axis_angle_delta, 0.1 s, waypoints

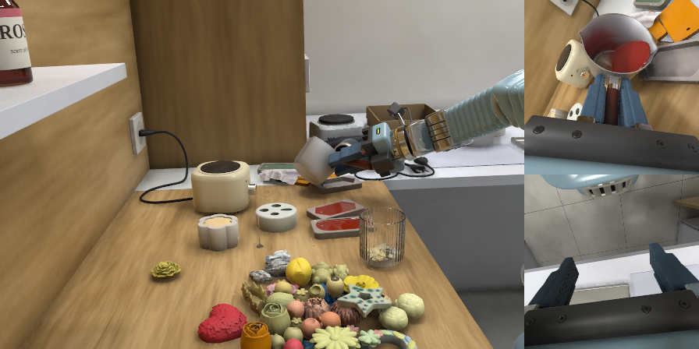R 313 12 223, 0 0 -100, 0 100 0, 94. L 322 547 76, 36 86 -36, 33 -48 -81, 20. Camera -688 675 384, 95 3 -30, 1 -100 -5

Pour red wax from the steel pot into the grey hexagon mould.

right position: 0.0 0.0 0.0; rotation: 0.81 -0.58 0.01 0.1
left position: 0.1 -0.1 0.0; rotation: 0.86 0.49 -0.13 3.8; gripper: 0.0
